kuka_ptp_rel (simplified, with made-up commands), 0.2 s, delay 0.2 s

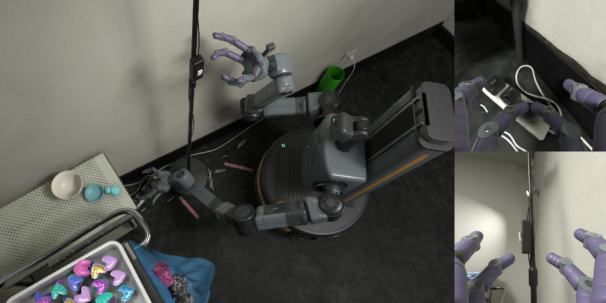R joints 70 -3 -18 120 11 -65 110, 576 -44 1090, 75 44 50, 50 -87 0, 150, tips 22 -87 176, 22 82 176, -22 37 176, -22 -37 176. L joints 72 16 -124 57 17 -35 -159, 892 98 102, 78 4 -62, 5 -100 1, 125, tips 22 63 176, 22 -82 176, -22 -11 177, -22 10 177. Torso joints 10. Camera 600 606 1992, -6 -37 -93, -99 -10 11

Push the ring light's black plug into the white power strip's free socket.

R: PTP_REL {A1 -0.02, A2 0.00, A3 0.00, A4 -0.05, A5 0.01, A6 0.04, A7 -0.01}
R: GRIP(149.9)
L: PTP_REL {A1 -0.55, A2 -0.46, A3 -0.03, A4 -1.06, A5 -0.18, A6 0.44, A7 0.19}
